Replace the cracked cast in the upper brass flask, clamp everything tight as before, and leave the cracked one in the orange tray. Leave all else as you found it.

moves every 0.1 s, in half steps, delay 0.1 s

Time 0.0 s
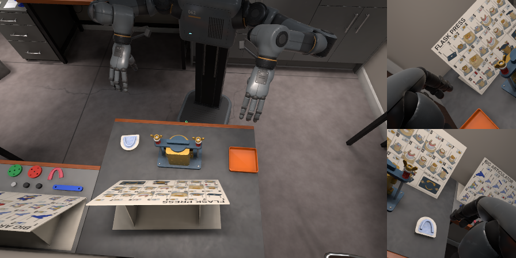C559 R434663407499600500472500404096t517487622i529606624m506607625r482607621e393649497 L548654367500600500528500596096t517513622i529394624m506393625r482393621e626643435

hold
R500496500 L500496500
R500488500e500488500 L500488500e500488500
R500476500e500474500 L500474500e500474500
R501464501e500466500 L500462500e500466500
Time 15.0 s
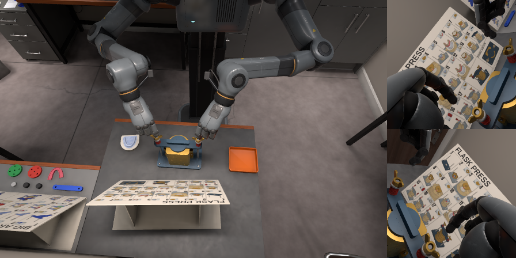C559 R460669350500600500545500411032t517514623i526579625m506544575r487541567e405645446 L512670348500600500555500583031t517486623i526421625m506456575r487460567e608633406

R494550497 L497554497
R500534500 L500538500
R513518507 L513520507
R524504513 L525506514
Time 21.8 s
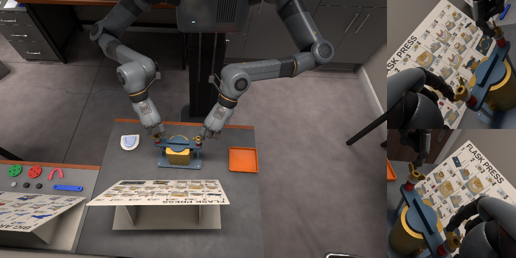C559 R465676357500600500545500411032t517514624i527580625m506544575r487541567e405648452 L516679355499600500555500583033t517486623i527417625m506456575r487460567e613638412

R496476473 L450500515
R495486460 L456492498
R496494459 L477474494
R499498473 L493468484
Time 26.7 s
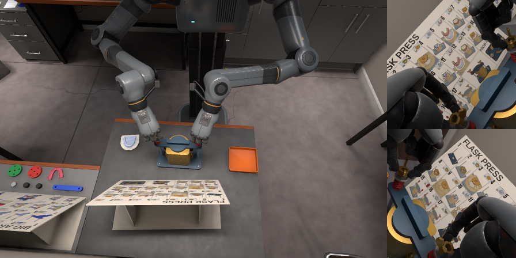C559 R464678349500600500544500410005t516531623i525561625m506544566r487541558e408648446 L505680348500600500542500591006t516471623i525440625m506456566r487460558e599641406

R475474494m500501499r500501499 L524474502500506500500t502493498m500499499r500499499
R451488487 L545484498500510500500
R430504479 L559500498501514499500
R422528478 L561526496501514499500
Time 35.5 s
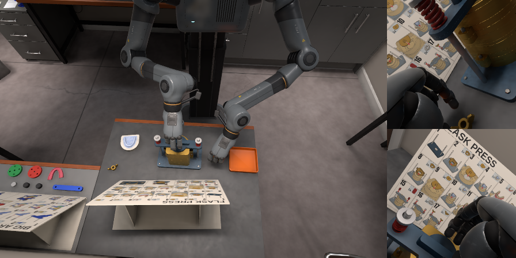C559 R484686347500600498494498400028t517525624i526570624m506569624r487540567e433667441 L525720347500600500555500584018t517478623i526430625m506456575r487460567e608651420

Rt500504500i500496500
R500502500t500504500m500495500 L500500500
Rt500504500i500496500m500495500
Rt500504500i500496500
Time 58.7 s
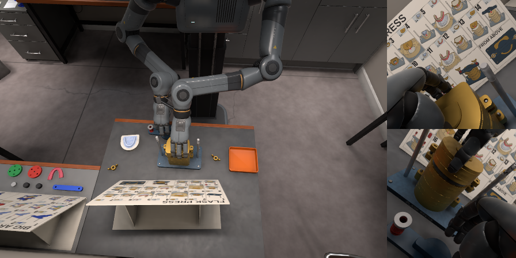C559 R468714378500600497494497400034t517521624i526572625m506572625r487540566e422664480 L485696349500600500506500600083t517504624i528405625m506404625r483403621e571651408

hold
hold
Rt500499500i500502500
Rt500492501i501510502m500492496
Rt500480501i502522502m500476478
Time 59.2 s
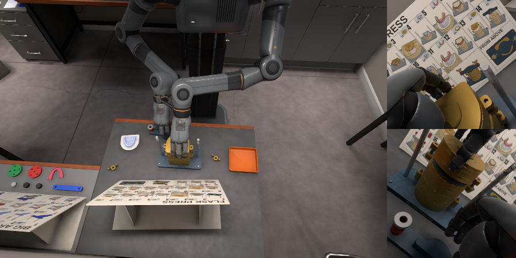C559 R468714378500600497494497400034t517521624i526572625m506572625r487540566e422664480 L484695349500600500506500600083t517504624i528405625m506404625r483403621e571650408

Rt500471499i502525500m500474463
Rt501476498i502522497m500483461
Rt500483497i501513497m500494475
Rm500498489
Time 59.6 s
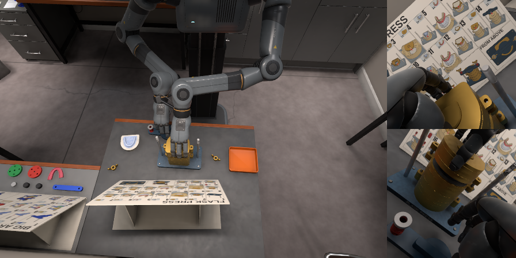C559 R468714378500600497494497400060t517495624i528598626m506545590r487540566e422664480 L484695349500600500506500600083t517504624i528405625m506404625r483403621e571650408

Rt500496499m500499494
Rm500500495 Lt500474502i499519501m500509500
Rt500505501i499491501 L501486501
Rt500511502i499485501 L501474501
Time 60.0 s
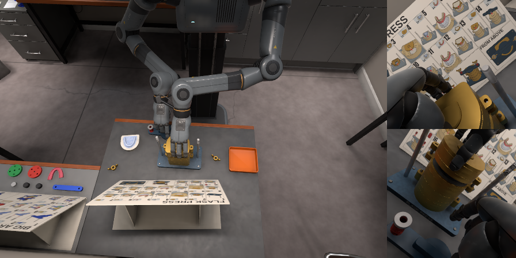C559 R468714378500600497494497400071t517487622i529605624m506544576r487540566e422664480 L484695349500600500506500600083t517504624i528405625m506404625r483403621e571650408

Ri499486500 L500458503
Rt500511501i499489500 L500446503e502484487
R501494504499498501500t500511500i499488500 L500432503e502480484
R506486506499492501500t500510499i499487500 L501420504e500478483
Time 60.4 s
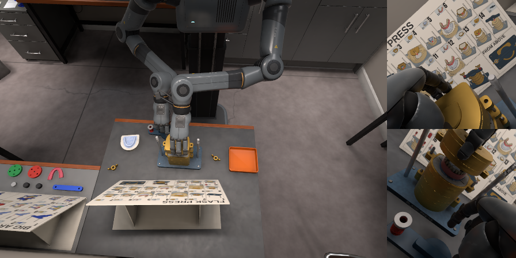C559 R468714378500600497494497400052t517498624i527589625m506544575r487540566e422664480 L484688349500600500506500600083t516504624i528405625m506404625r483403621e571649406

R507478507500486500500t500510500i499488500 L510416510e507480485
R507470507500482500500t500511500i499488500 L524422521e520488492
R510462507500478500500t500511500i499488500 L542442534e535500502
R513454510501472499500t500509500i500495500 L557466547e552514513
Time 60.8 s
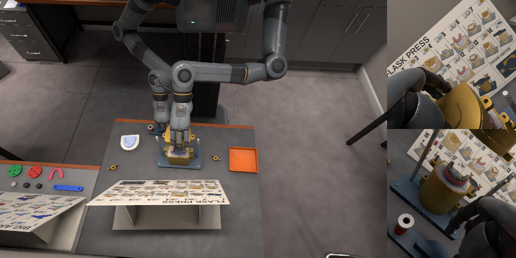C559 R470710379500600497503497400032t517511624i526574625m506544575r487540566e418661480 L487673351500600500506500600083t516504624i528405625m506404625r483403621e573645403

R514450509503468500500t500508500i500495500 L569486556e562522521
R516446504501464501500t500509500 L571492559e566522528
R516448496500462500500t500501499i500495499 L571496559e568520532
R514452486500462500500t501510498i499487497m500500498r500500498 L571500559e567518538
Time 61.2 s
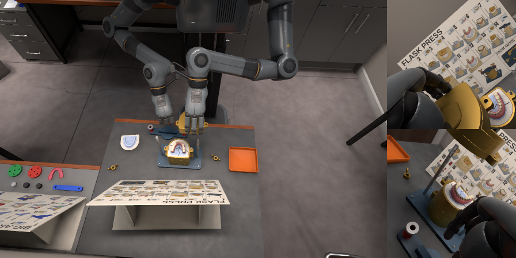C559 R473700380500600498527498404017t517522624i525566625m506544575r487540566e409654475 L500669362499600500506501600083t516504624i528405625m506404625r483403621e586649408

R513458476503464500500t500503500i500501500m500499500r500500501 L567512557500500497500e566516542
R512462463503464500500t500506499i500497499r500501500 L562532552e566514547
R510472453500468500500t500511498i499494498m500500497r500501498 L548556540e559516549
R508484445500474500500t499500501i500504501m500500501r500500501 L529578524e543516544
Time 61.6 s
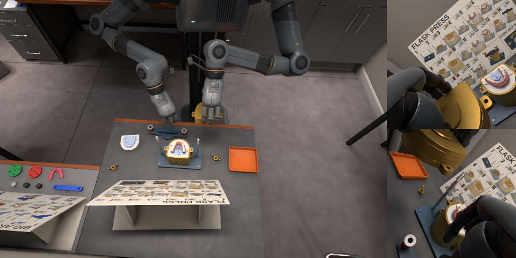C559 R476691375500600499552499415008t517528623i525562624m506543575r487540566e403645463 L515673374500600499506501600083t516504624i528405625m506404625r483403621e601653417

R505494439501478499500m500500501 L513590513e525516537
R504498435501480499500m500500502 L504596504e514514528
R502498436500482500500 L500596500e507514524
R504498438500482500500 L500594500e500516523
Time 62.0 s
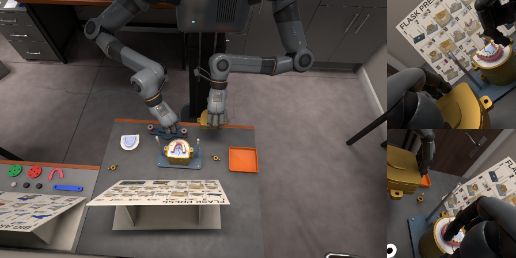C559 R477689362500600500567500425009t516529624i525565625m506543575r487540567e403643448 L519692377500600500506500600083t516504624i528405625m506404625r483403621e607656426

R505498445499484499500 L500588503e497516520
R505500456499486499500 L501580501t502473502i499518500r499504500e496514516
R503504466499488501500 L501564501e494510511
R502506473499492501500 L499544501e494508508
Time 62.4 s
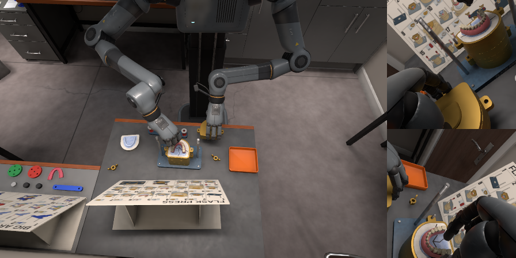C559 R478689349500600500576500435010t516528624i525565625m506544575r487540567e408642435 L519715377501600500506500600083t516505624i528406625m506404625r483403621e606660431

R502510482500494500500 L497528503i499517501r499505500e494506506
R500514492 L500518503e496504504
R499512496 L501508501e499502501
R500506500
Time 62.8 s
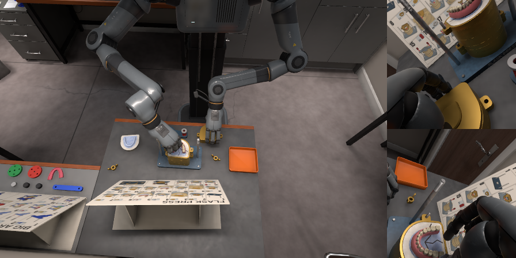C559 R478691345500600500578500438010t516528624i525565625m506544575r487540567e409642433 L519722377500600500506500600083t517505624i528405625m506405625r483404621e605661432

Li499518501r499505501
hold
hold
L500500500t501487502i500509501m500504500r500503500
Lt500499500i500500499m500500501r500500499
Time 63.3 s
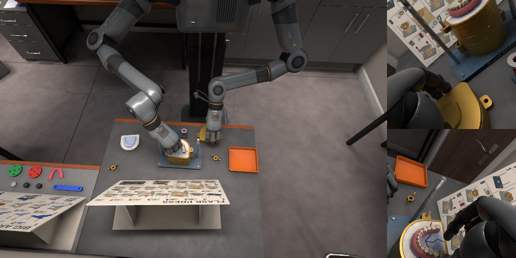C559 R478692345500600500578500438010t516528624i525565625m506544575r487540567e410643433 L519722377500600500506500600083t517505624i528406625m506405625r483404621e606661432

L500498503t500501500i500499500m500499500r500499500
L500496503t500501500i500498500m500498500r500498500
Lt500501500i500498501m500498500r500498500
L501496501t500501500i500498501m500497500r500497500
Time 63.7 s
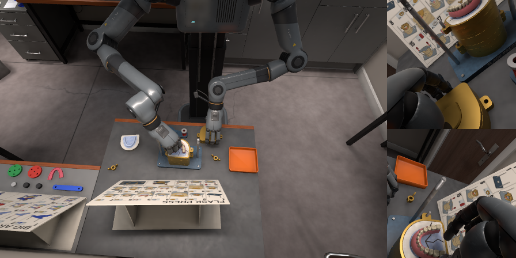C559 R478692345500600500578500438010t516528624i525565625m506544575r487540567e410643433 L519722377500600500506500600089t516508623i528402625m506402625r483402621e605661432

L501490501t501505499i501491499m500491500r499494500
L500484500
L500476500r500495500
L500470500r500496500
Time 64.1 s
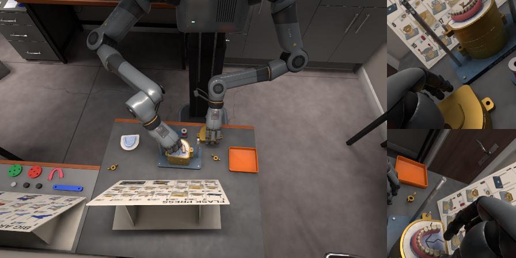C559 R478692345500600500578500438010t516528624i525565625m506544575r487540567e410643433 L519719377500600500506500600096t517512622i529394624m506394625r482396621e606661431

L500470500
L500478500r500499500
L501488501
hold
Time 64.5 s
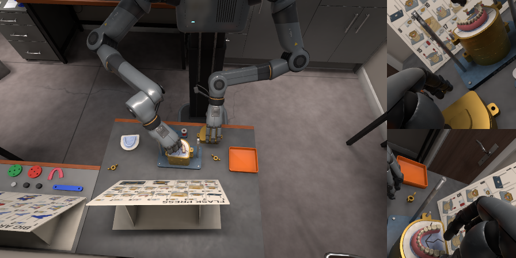C559 R478692345500600500578500438010t516528624i525565625m506544575r487540567e410643433 L519714377500600500506500600096t517512622i529394623m506393625r482393621e607660431

hold
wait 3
L497500500
hold
hold
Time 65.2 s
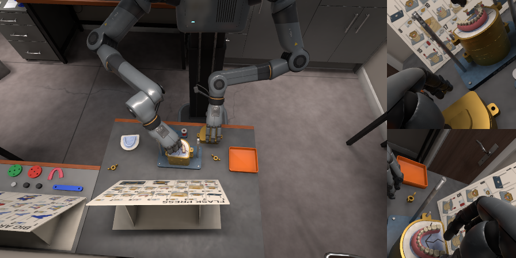C559 R478692345500600500578500438010t516528624i525565625m506544575r487540567e410643433 L519714377500600500506500600096t517513622i529394623m506393625r482393621e606660431

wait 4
Lt500498501i500502501m500502500r500502500
hold
Lr500502500
hold
hold
R501508501
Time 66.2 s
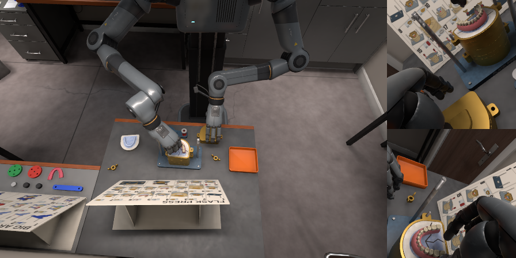C559 R478692345500600500578500438010t516528624i525565625m506544575r487540567e410643433 L519714377500600500506500600096t517510623i529396624m506395625r482396621e606660431

R501516501
R500522503
R499522501
R500520500
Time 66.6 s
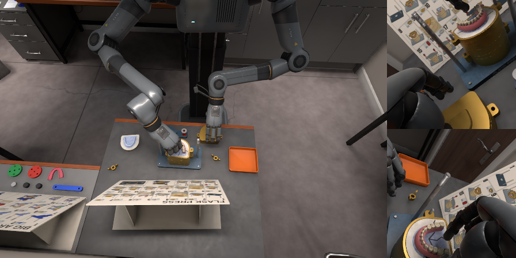C559 R478696345500600500578500438010t516528624i525565625m506544575r487540567e410644433 L519714377500600500506500600096t517510623i529396624m506395625r482396621e606660431

R500518500
hold
hold
R500500500
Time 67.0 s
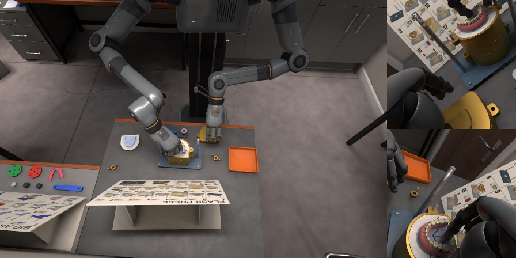C559 R478699345500600500578500438010t516528624i525565625m506544575r487540567e411645433 L519714377500600500506500600096t517510623i529396624m506395625r482396621e606660431

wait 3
Rt501507500i500495500
hold
Rt500507500i499494500
Rt500506500i500494500
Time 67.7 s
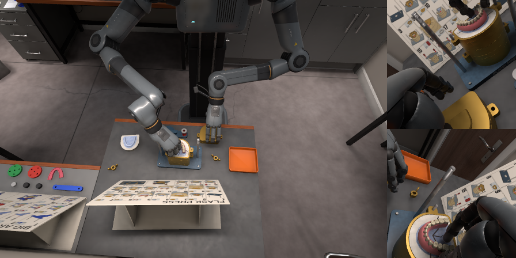C559 R478699345500600500578500438003t517533624i525561625m506544575r487540567e411645433 L519714377500600500506500600096t517510623i529396624m506395625r482396621e606660431

Rt500506500i500494500
Rt500501500i499494500
Rt501504499i500497499
Rt501508497i500494497m500500498r500500498
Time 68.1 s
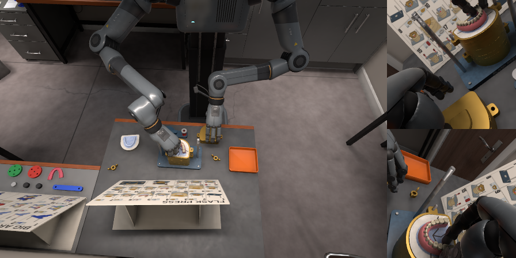C559 R478698345500600500578500438000t517536625i524557626m506544575r487540567e411645433 L519714378500600500506500600096t517510623i529396624m506395625r482396621e606660431

Rm500500497r500500497
Rt501506498i500496498
Rm500500497r500500497
Rt501504499m500500497r500500497
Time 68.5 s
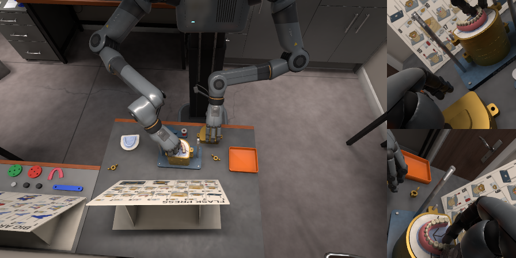C559 R478699345500600500578500438000t516537624i524557625m506544572r487540564e411645434 L518714377500600500506500600096t517510623i529396624m506395625r482396621e606660431

hold
hold
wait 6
Lm500501500
Lt499501500m500517498r501508501
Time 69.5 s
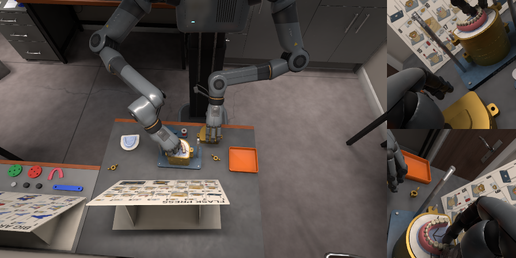C559 R478699345500600500578500438000t516537624i524557625m506544569r487540562e411645433 L519714377500600500506500600096t517510623i529396624m506395625r482396621e606660431

Lt499502500i500499500m500544486r503537495
Lt500502499m500556462r505557474
Lm500542455r504554452
Li500499500m500519464r502529455
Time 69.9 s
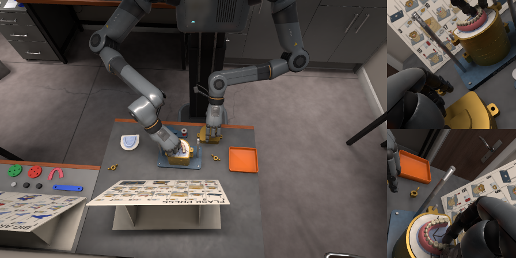C559 R478699345500600500578500438000t516537624i524557625m506544569r487540562e411645433 L519714377500600500506500600072t517512622i529395624m506452592r487452598e606660431

Lt500501500
Lr500501491
Lr500500494
hold
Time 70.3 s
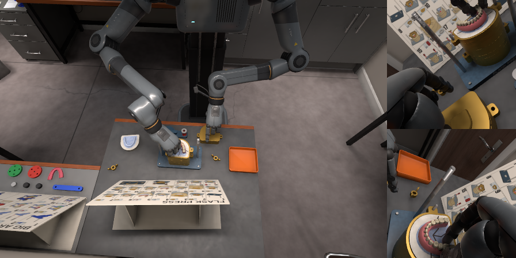C559 R478699345500600500578500438000t516537624i524557625m506544569r487540562e411645433 L519714377500600500506500600071t517513622i529396624m506456575r487460571e606660431

R500496500 L500494500t500495502i500506501e501494493
R501488501 L500482500t500489502i499511501
R500476500 L501468499i499510500
R500462500 L500452500t500490501i500508499
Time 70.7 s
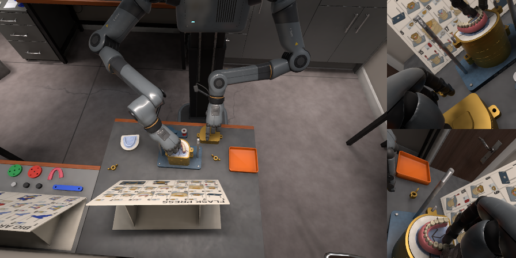C559 R478697345500600500578500438000t516537624i524557625m506544569r487540562e411645433 L518711377500600500506500600059t517506624i528405626m506456575r487460567e607660430

R500442500 L500438500t500491497i500507494
R500422500500498500500 L500430500t500490492i499511487e502486482
R489412497 L500424500t500489488i499511485e500484477
R473418495 L497420500500502500500t500489486i499510489e496484476
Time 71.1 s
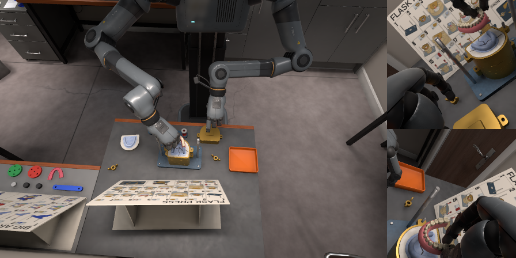C559 R478683345500600499579500438000t516537624i524557625m506544569r487540562e408641432 L519698377500600500506500600039t517493620i527418617m506456575r487460567e607658428

R448438492t501506498i499495498m500500499r500501499 L490420493499508499500t500489490i499510495
R422468489i499494498 L480426483497518500500t500490495i499510499
R404490485m500500498r500501498 L468440473494526500500t500490498i499508499
R397500483t501504499i499495499m500500499r500500499 L459458464490536501500t500490500i500505500
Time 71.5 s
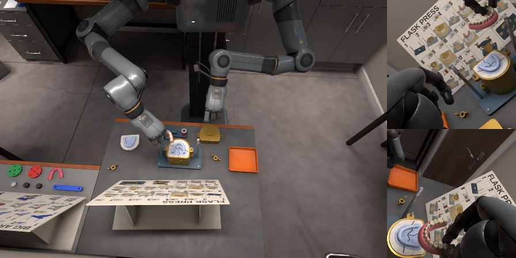C559 R465672343500600499579500438000t516537624i524557625m506544568r487541561e403633434 L516681374500600498515502599020t517480608i526430609m506456575r487460567e606654422

R400514483 L454474456490542504500t500497500i500501499
R410534485m500500501r500500501 L452486451489544506500t500499499i499506498m500500498r500499498
R429556488 L450494451489546506500t500502500i500502500m500500499r500499500e499472473
R458578494 L450498451490546507500t500498500e497472475
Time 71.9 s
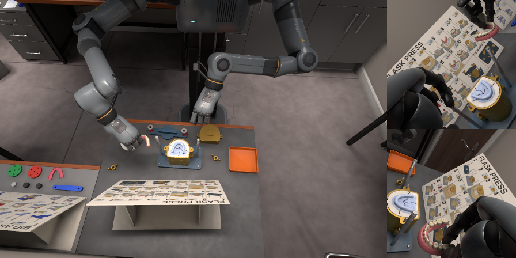C559 R444677340500600500579500438000t516537624i524557625m506544568r487541560e400630438 L505676365496599490545510589012t517475607i526436608m506456574r487460566e605649415

R480592497t502506499 L451502450490546510500t500498500i500500501m500500501r500500501e495474477
R494596500t502506498i499494497m500500499r500500499 L452504451491546511500t501494498i500506498m500500499r500500499
R501596501t502507498i499493497 L458518457493540510500t500499500i500500501m500500501r500501500
R503596500t502508498i499492497m500501498r500501498 L466538466494532508500t500499500i500499500
